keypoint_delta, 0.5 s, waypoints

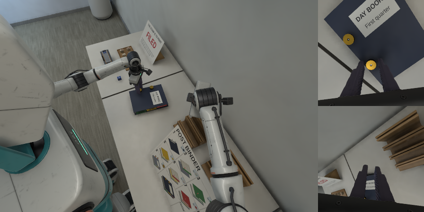R 156 605 393, 9 84 53, -22 54 -81, 18. L -136 836 628, 0 100 -1, -26 -1 -97, 34. Base. Camera 887, -1 86 51, 100 1 0

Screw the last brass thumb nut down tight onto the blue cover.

R500500500 L500499500507501534494501467 B500500500
